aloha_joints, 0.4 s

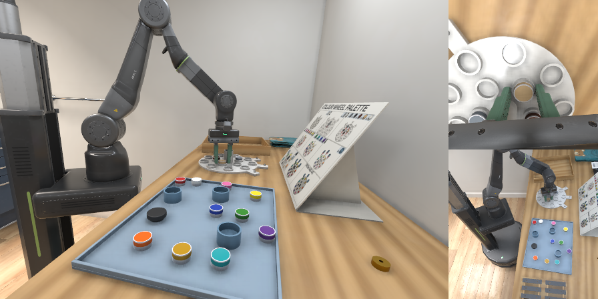R joints 7 32 98 0 49 89, 478 -119 30, 0 0 -100, -99 11 0, 39. Torso joints 355. Camera 227 -847 249, 32 92 -22, 95 -32 5
[0.125, 0.562, 1.716, -0.002, 0.858, 1.554, 0.35, 0.355]

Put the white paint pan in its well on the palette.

[0.148, 0.519, 1.711, -0.001, 0.907, 1.495, 0.35, 0.355]
